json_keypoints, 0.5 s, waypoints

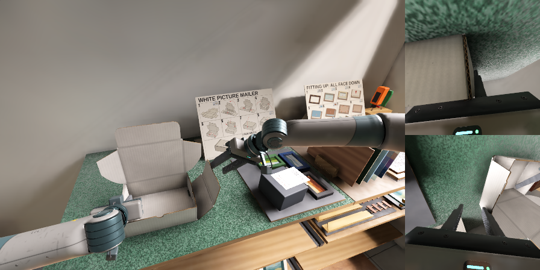R 622 -235 97, 44 46 -77, 2 85 52, 56. L 634 105 27, 81 -2 -59, 3 100 0, 9. Base. Camera 138 -27 574, 81 -24 -53, -29 -96 0
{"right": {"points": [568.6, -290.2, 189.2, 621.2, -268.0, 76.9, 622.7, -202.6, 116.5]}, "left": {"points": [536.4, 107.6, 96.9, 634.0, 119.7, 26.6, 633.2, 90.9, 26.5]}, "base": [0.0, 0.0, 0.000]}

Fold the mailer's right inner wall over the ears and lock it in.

{"right": {"points": [559.4, -220.2, 167.7, 628.5, -185.4, 67.0, 629.6, -124.0, 123.5]}, "left": {"points": [534.5, 106.4, 85.6, 634.6, 117.2, 19.2, 634.3, 92.9, 19.2]}}
